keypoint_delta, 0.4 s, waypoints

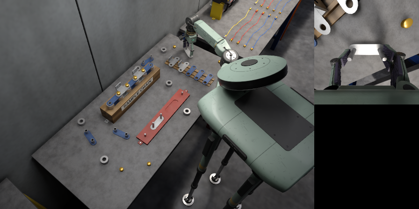R 224 1218 1350, 0 100 0, -34 0 94, 84. Base. Camera 1259, 0 81 58, 100 0 0

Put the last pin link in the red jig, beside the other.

R484444444525499525477499478
